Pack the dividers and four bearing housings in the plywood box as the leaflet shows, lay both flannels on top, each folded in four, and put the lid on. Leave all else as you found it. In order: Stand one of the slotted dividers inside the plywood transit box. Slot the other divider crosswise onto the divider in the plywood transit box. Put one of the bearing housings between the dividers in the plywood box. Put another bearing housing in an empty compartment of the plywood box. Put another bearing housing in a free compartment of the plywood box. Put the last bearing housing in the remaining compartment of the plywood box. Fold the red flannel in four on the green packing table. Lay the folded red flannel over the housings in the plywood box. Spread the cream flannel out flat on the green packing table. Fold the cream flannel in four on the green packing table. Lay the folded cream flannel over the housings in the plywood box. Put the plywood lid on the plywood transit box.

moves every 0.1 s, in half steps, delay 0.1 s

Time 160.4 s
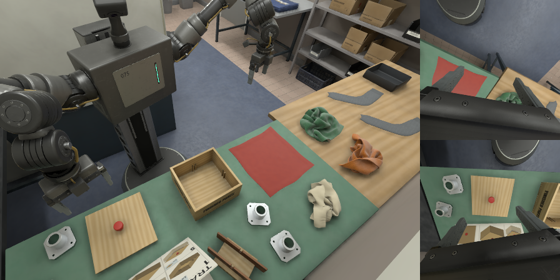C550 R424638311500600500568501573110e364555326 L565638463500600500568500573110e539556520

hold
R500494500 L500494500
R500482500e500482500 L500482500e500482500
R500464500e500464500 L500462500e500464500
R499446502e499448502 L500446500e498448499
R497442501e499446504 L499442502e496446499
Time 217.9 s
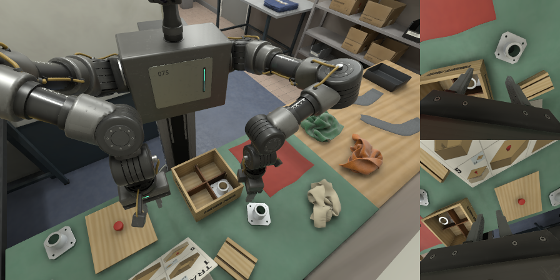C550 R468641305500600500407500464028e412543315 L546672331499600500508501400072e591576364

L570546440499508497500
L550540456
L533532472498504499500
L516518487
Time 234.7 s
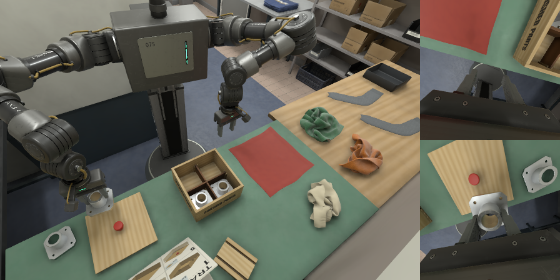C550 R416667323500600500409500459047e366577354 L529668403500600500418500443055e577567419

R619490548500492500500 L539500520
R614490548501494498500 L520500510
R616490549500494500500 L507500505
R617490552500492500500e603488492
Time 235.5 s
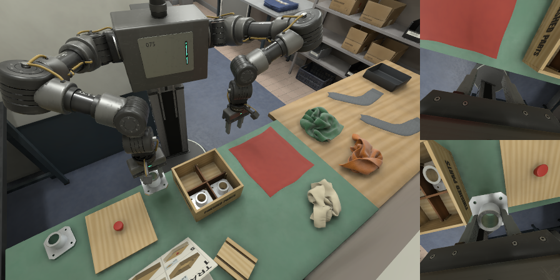C550 R460664342500600500413500450047e402573349 L536668407500600500418500443055e584568426

R615494551500492500500e615482525
R604496546500494500500e606482530 Le496494499
R591496541500494500500e588486529
R568496530
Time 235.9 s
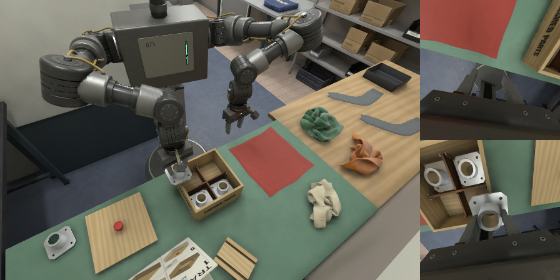C550 R481663351499600500416500446047e423571353 L536668407500600500418500443055e584567426

R545498518
R522498509501498498500
hold
hold
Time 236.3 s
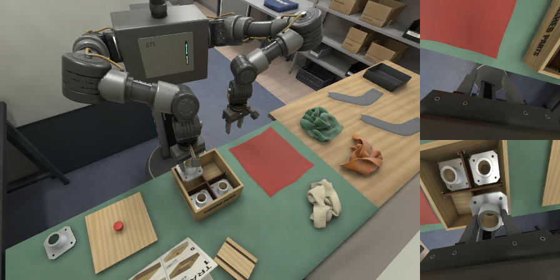C550 R489663354500600501417500445047e432571356 L536668407500600500418500443055e584567426

hold
hold
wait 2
R498508499
R496522499
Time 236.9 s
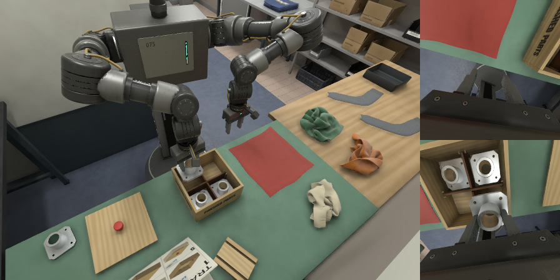C550 R489663354500600501417501445047e432572356 L536668407500600500418500443055e584567426

R496544499
R498560499
R500570500
R500572500
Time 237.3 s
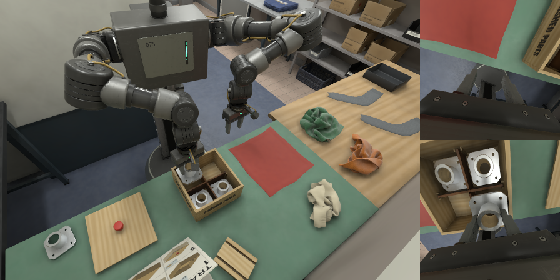C550 R489672354500600501417501445047e433579355 L536668407500600500418500443055e584567426

R500572500
R499570502
R499556502
R499542502
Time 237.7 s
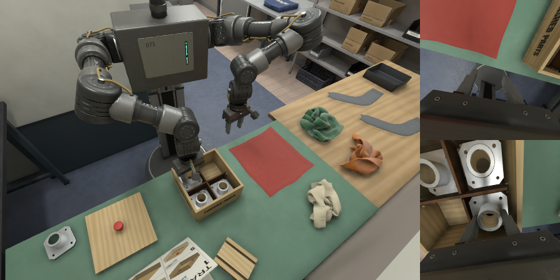C550 R489686354500600501417501444047e435588354 L536668407500600500418500443055e584567426

R500522500
hold
hold
hold
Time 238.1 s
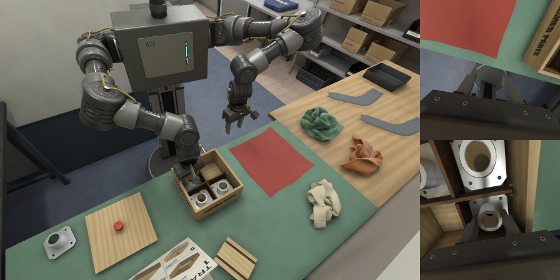C550 R489690354500600501417500445047e436591354 L536668407500600500418500443055e584567426

R500500500498500499510
R500500500498500499508
hold
hold
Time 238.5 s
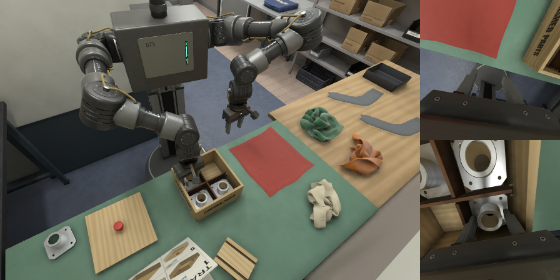C550 R489690354500600500417500444055e436591354 L536668407500600500418500443055e584567426

R500498500
R500480500
R500458500
R498424499e492442503
R492404499502500501517e485426505
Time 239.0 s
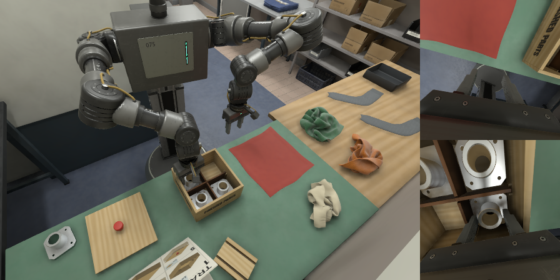C550 R489687354500600500417500445055e435588354 L536668407500600500418500443055e584567426

R470404484500502500500
R441426470500504500500
R409460453499508502500
R394488447502508501500
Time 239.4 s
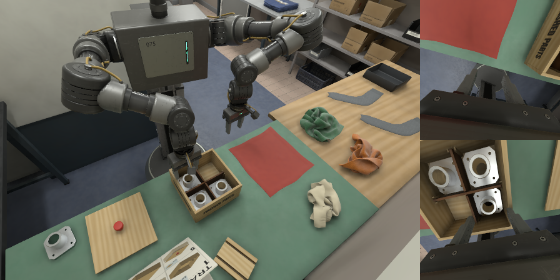C550 R485671351500600500416500445072e428576353 L536668407500600500418500443055e584567426

R390506442502508501500
R390508442500508500500
R391508443499508502500
R390508442499508502500e407498495
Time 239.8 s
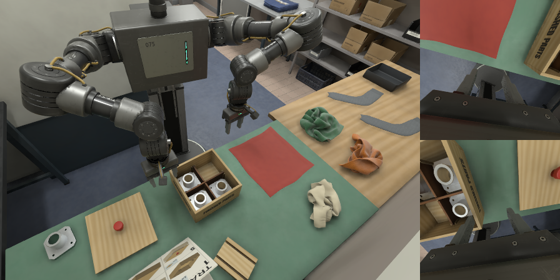C550 R462670340500600500413500450072e405575349 L536668407500600500418500443055e584567426

R390510442500508500500e408500499
R390510442500508500500e410502503
R390510442500508500500e416508505
R390510442500508500500e419508508
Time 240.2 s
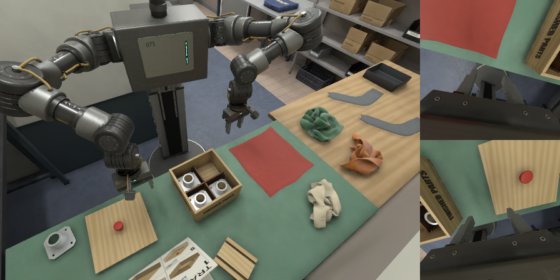C550 R441672329500600500411500455072e388576349 L536668407500600500418500443055e584567426

R392512441500510500500e429506510
R394512442500508500500e432522509
R392512441499510502500e436530509
R391514443499508502500e442530509
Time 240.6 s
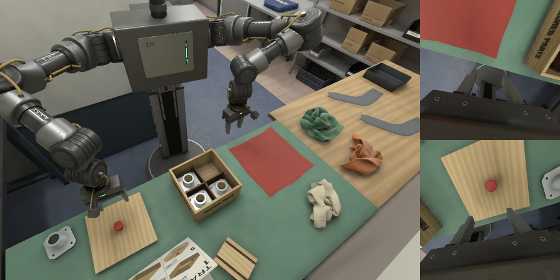C550 R424674319500600501409501460072e378577350 L536668407500600500418500443055e584567426

R392516441499510502500e455520510
R391516439500510500500
R394514438498508499500e472524506
R397516439498506499500e482532501
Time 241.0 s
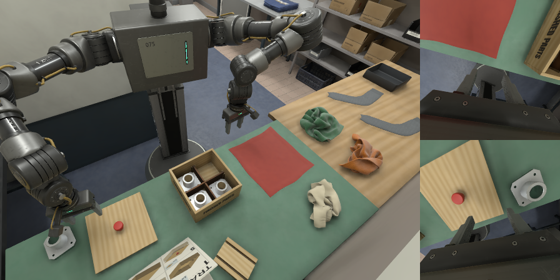C550 R401677307500600501406501466072e368583352 L536668407500600500418500443055e584567426

R406516445499506502500e494530498
R420514453499506502500e504524495
R440510463499506502500e511520494
R461508473e507522494
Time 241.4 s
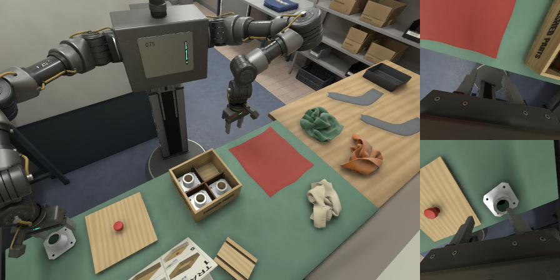C550 R385679298500600501405500469072e367587352 L535668407500600500418500443055e584567426

R482504486
hold
hold
hold
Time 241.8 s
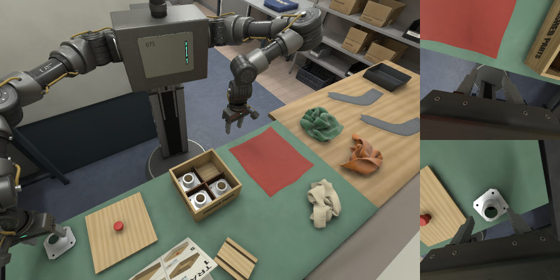C550 R380680294500600501404500471072e369590351 L536668407500600500418500443055e584567426

hold
R497512503
R493528506
R491546507
R494552504
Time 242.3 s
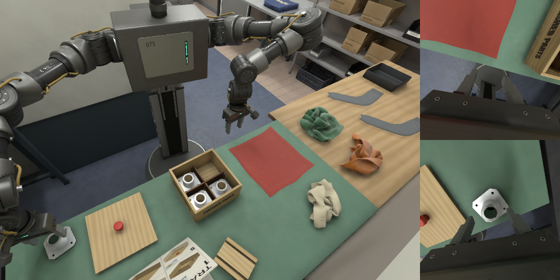C550 R380683295500600500404500470072e368591351 L536668407500600500418500443055e584567426

R497548503
R502534501
hold
hold
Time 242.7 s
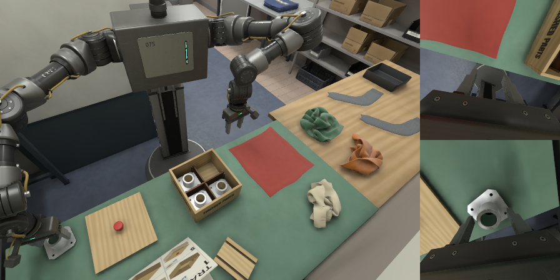C550 R379692295500600501404500471072e369597351 L536668407500600500418500443055e584567426

hold
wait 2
R500500500500500500460
R500500500500500500460
R500500500500500500460
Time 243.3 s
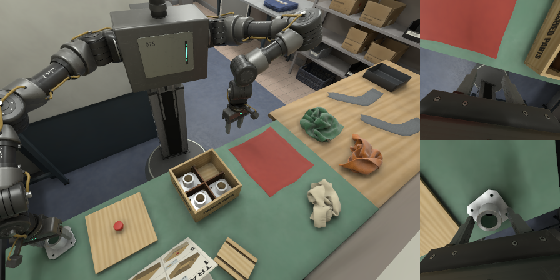C550 R379692295500600500404500471072e369597351 L536668407500600500418500443055e584567426

R499500502500500500460
R499500502500500500460
R499500502500500500490
R500490500500500500490
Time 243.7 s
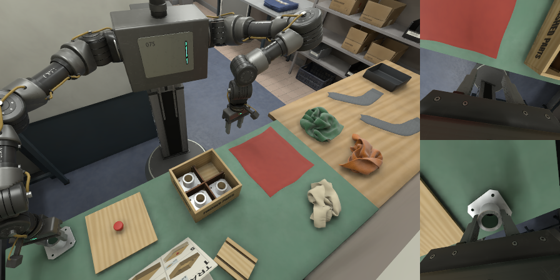C550 R379692296500600500404500470044e368597351 L536668407500600500418500443055e584567426

R500470500500500500490
R520452510
R551444529500502500500
R581446550500504500500
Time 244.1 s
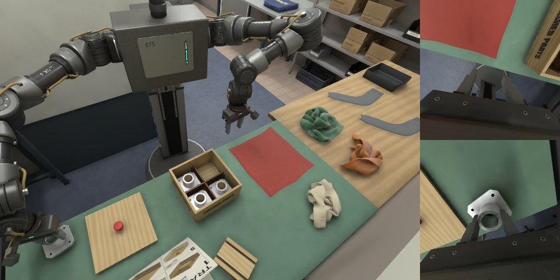C550 R382686297500600501404500471044e366593352 L535668407500600500418500443055e584567426

R597450559500504500500
R602456563500504500500
R605458562501504498500
R606460562501506498500e528464494
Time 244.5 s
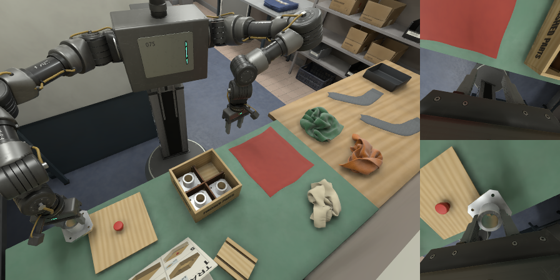C550 R401677308499600500404499474044e365587353 L536668407500600500418500443055e584567426

R605462562e540456492
R606466562502504501500
R609468561500504500500e561468488
R610472559500504500500e565466489
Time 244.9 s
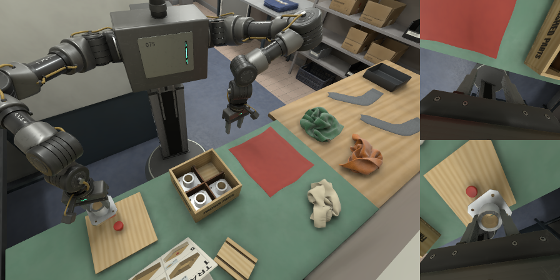C550 R420671320500600500403500477044e373581351 L536668407500600500418500443055e584567426

R610474559500506500500e575468489
R610476559e577478490
R612478560501504498500e581486492
R610480559501504498500e584486495
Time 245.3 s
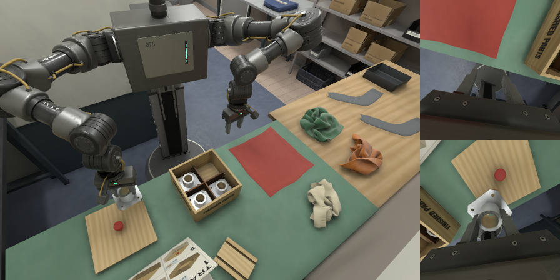C550 R438667329499600500402499479044e384576349 L536668407500600500418500443055e584567426

R610482559500506500500e594474501
R610484558e601472506
R612486560500504500500e606480510
R612488558500504500500e601492513
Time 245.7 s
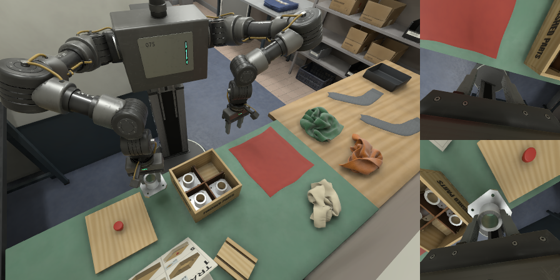C550 R462664341500600500402500483044e406572350 L536668407500600500418500443055e584567426

R612490558501504498500e604500516
R610494558500504500500e606504521
R610496558500504500500e604504527
R610496559500506500500e607504535
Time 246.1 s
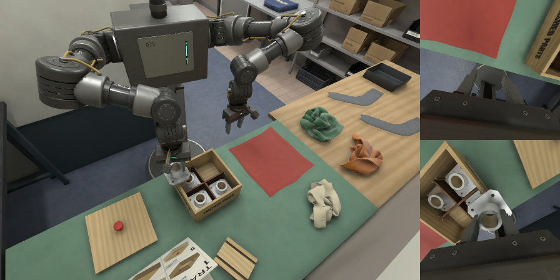C550 R480663351500600500401500485044e421572352 L536668407500600500418500443055e584567426

R610496558e605506540
R607498556501504498500e599508544
R593500548500504500500e588510544
R572500540e569508538
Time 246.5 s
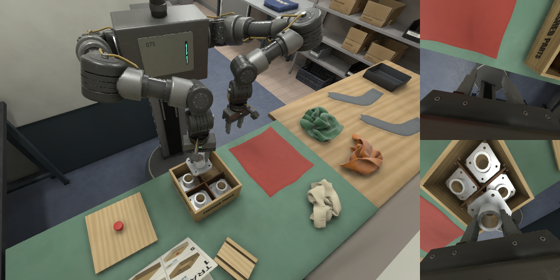C550 R503663362500600501401500489044e445574362 L536668407500600500418500443055e584567426

R552500527500502500500e550504531
R532500517
hold
hold
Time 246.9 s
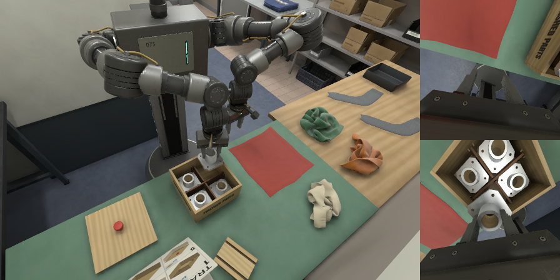C550 R510663366499600501401499490044e452575366 L536668407500600500418500443055e584567426

R498496499
hold
hold
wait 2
R494504500500494500500
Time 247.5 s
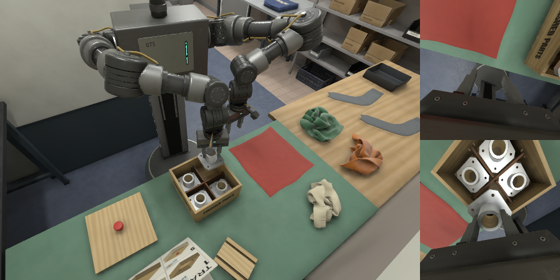C550 R510663366500600501401500490044e452574366 L536668407500600500418500443055e584567426

R488512497500490500500
R486526498500490500500
R490536498500492500500
R496550500
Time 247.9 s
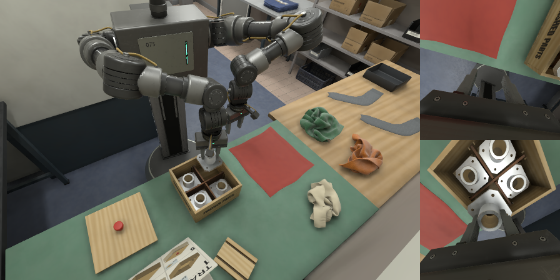C550 R508667366499600501401499484044e451577365 L536668407500600500418500443055e584567426

R500558500
R499564502
R500564500
R499564502
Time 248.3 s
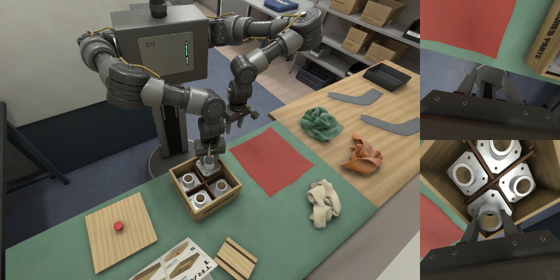C550 R508676366499600501401499483044e452583364 L536668407500600500418500443055e584567426

R500560500
R499548502
R499534502
hold
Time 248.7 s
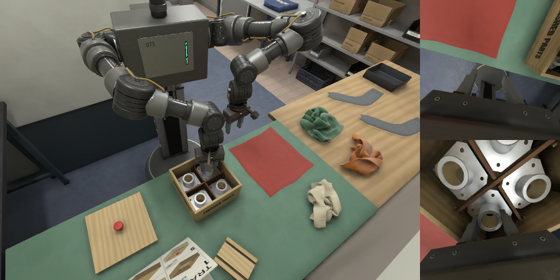C550 R508689366499600501401499483044e454592364 L536668407500600500418500443055e584567426

R500504500
hold
hold
R500502500500500500511
hold
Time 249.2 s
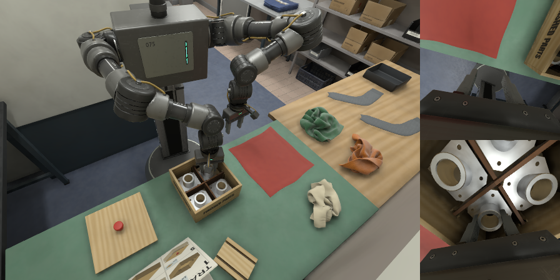C550 R508690366500600501401500483044e454593364 L536668407500600500418500443055e584567426

hold
hold
R500496500
R500484500
